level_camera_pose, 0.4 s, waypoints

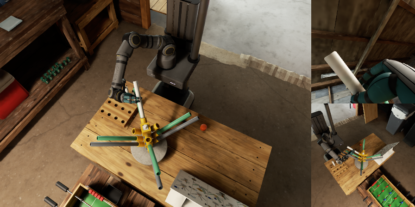R -109 806 496, 95 -21 -23, -31 -65 -69, 15, tips 11 24 107, 18 51 105, 3 52 107. Base. Camera 1918, -3 87 50, 100 3 0
R473702374595479477469435431015t500500500i500500500m500500500 B500500500

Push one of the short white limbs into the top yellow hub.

R473703373595479477469435431000t501526492i499486494m501487494
